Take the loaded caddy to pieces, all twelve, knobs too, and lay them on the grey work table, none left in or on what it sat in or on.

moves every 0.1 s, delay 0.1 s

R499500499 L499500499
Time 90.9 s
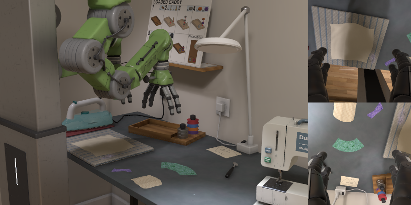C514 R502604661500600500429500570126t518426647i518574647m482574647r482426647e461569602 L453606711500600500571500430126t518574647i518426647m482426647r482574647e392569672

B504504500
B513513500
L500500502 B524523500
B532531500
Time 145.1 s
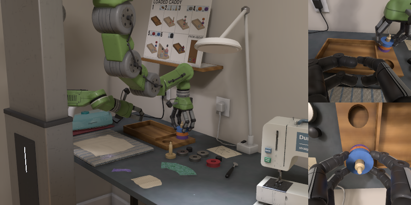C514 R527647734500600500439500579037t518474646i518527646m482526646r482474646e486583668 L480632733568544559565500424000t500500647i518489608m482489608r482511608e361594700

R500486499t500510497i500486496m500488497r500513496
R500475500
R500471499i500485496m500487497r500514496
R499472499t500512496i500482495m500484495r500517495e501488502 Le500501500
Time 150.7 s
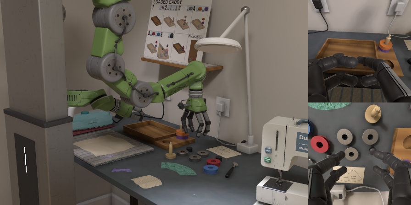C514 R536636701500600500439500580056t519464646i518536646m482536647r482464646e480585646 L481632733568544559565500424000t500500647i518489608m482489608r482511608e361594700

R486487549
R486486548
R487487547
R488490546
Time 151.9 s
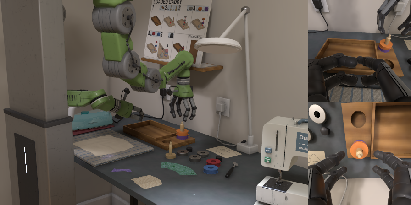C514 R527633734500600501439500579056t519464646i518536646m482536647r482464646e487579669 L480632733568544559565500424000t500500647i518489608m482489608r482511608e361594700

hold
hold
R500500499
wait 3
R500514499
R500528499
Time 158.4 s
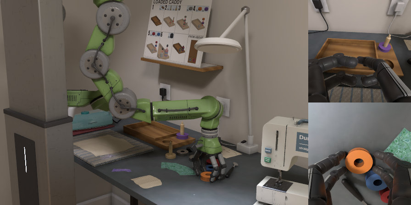C514 R545659631500600501439499579056t519464646i518536646m482536646r482464646e468591629 L481632733568544559565500424000t500500647i518489608m482489608r482511608e361595700

R497475516500492500500
R495475527500485500500
R493479538500482500500
R491485544500482500500
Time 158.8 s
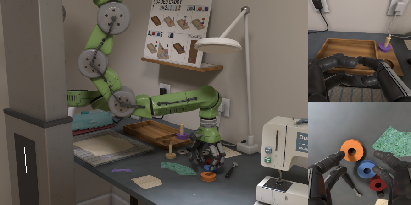C514 R543649640500600500428500569056t519464646i518536646m482536646r482464646e467589630 L480632733568544559565500424000t500500647i518489608m482489608r482511608e361595700

R492488546500481500500
R491490546501481501500
R491491547501481501500
R491491547501482501500
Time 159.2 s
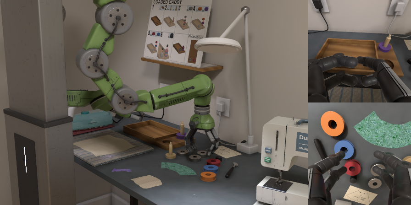C514 R539644663500600500410500543056t519464646i518536646m482536646r482464646e469588632 L480632733568544559565500424000t500500647i518489608m482489608r482511608e361595700

R492491547501481500500
R492491547501481500500
R491491547501482500500
R491490547501482500500
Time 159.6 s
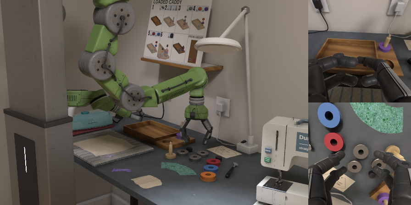C514 R536640684500600500401500516056t519464646i518536646m482536646r482464646e474586638 L480632733568544559565500424000t500500647i518489608m482489608r482511608e361595700

R491491546501481500500
R492491546501481500500
R492491546501481501500
R491490546501482501500
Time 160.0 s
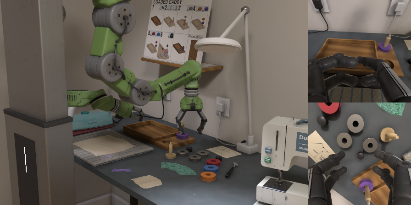C514 R533637704500600500401499487056t519464646i518536646m482536646r482464646e480583649 L480632733568544559565500424000t500500647i518489608m482489608r482511608e361595700

R491490546501482500500
R491490546501481500500
R492492543501481500500
R493494538501482500500
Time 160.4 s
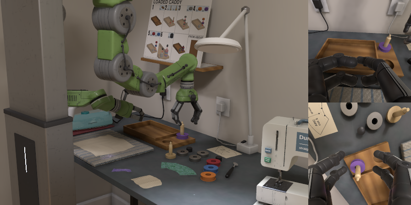C514 R529633722499600499407499463056t519464646i518536646m482536646r482464646e485578662 L480632733568544559565500424000t500500647i518489608m482489608r482511608e361594700

R494498529501482500500
R496502520501483499500
R498503510501489500500
hold
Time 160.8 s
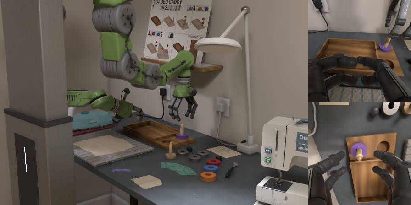C514 R527633734500600499420499441056t519464646i518536646m482536646r482464646e487574669 L480632733568544559565500424000t500500647i518489608m482489608r482511608e361594700

hold
hold
R500499499
hold
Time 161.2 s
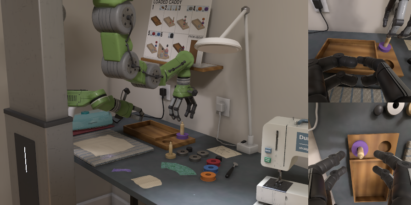C514 R527633734499600500420499440056t519464646i518536646m482536646r482464646e487575669 L480632733568544559565500424000t500500647i518489608m482489608r482511608e361594700

R499509499
R498525499
R497537499
R498540499
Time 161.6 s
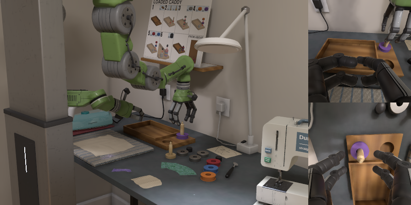C514 R527643734499600499420499440056t519464646i518536646m482536646r482464646e487577669 L480632733568544559565500424000t500500647i518489608m482489608r482511608e361594700

R499534499501500499500t500505500i500495500m500495500r500505500
R500525499t500511500i500489500m500489500r500511500
R499514499t500512500i500488500m500489500r500512500
R499505499t500510500i500489500m500489500r500511500
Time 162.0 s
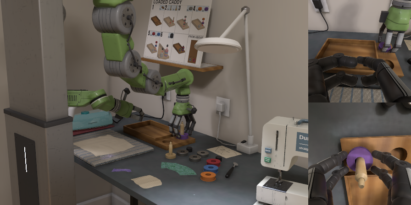C514 R527655734500600500420499440039t519473647i518528647m482527646r482473646e487580670 L480632733568544559565500424000t500500647i518489608m482489608r482511608e361594700

Rt500503499i500494499m500496499r500504499
Rt499509497i500485495m500487496r500512496
Rt499515494i500477491m500479492r500520492
R500500499i500478492m500480493
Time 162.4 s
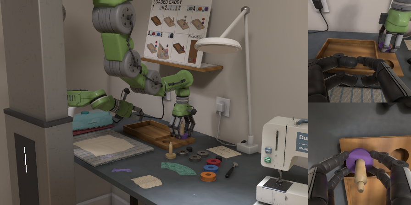C514 R527655734500600500420500440037t518474646i518526646m482526646r482474646e487580669 L480632733568544559565500424000t500500647i518489608m482489608r482511608e361594700

R500494499t500510497i500486496m500488497r500512497
R500483499r500512497
R499471499
R500462499t500511497i500485496m500486496r500514496
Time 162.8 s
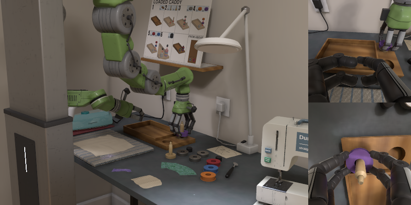C514 R527646734500600500420500440037t519473646i518527646m482526646r482474646e486579668 L480632733568544559565500424000t500500647i518489608m482489608r482511608e361594700

R500462499t500512496i500482495m500484495r500516495
R500467500t500514496i500480494m500481494r500518494
R499477500t500515495i500479493r500519493
Rm500481494
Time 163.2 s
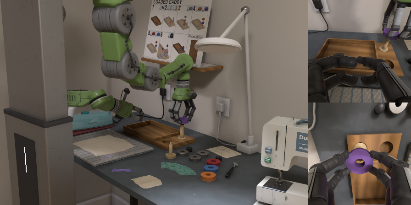C514 R527634734500600501420500440037t519474646i518527646m482526646r482475646e486576668 L480632733568544559565500424000t500500647i518489608m482489608r482511608e361594700

R500498499t499512496i500482494m500484495r500516495
R500499499t499509498i500486496m500488497r500512497
hold
R503496493e501496497 Le500501500
